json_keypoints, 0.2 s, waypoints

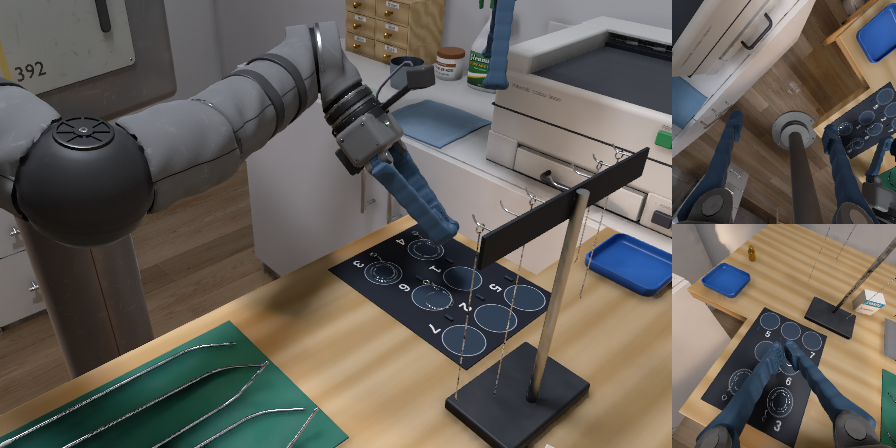R 526 176 83, 72 4 -69, 30 -92 26, 2. L 444 466 189, 0 0 -100, 44 -90 0, 124. Camera 786 -373 477, -51 67 -54, 80 60 -1
{"right": {"points": [439.3, 170.6, 165.8, 522.5, 185.8, 80.0, 529.2, 165.6, 85.7]}, "left": {"points": [444.2, 465.2, 309.4, 475.7, 400.8, 189.2, 413.0, 530.4, 189.6]}}

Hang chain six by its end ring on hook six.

{"right": {"points": [445.6, 171.7, 131.2, 517.3, 187.1, 35.3, 516.9, 161.1, 34.4]}, "left": {"points": [444.2, 465.0, 309.6, 475.7, 400.6, 189.5, 413.0, 530.2, 189.8]}}
